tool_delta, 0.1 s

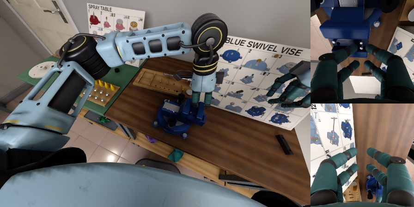R 407 275 204, 0 100 0, -40 0 -92, 16, tips 19 -16 131, 19 16 131, -19 16 131, -19 -16 131. L 173 314 218, 27 95 -16, 40 3 92, 14, tips 19 14 131, 19 -16 131, -19 -13 131, -19 12 131. Base. Camera 456, 0 83 56, 100 0 0

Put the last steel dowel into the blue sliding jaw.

R500500500500500500499t500500500i500500500m500499500r500500500 L500500499500500500503t500503499i500500499m500497500r500504500 B500500500
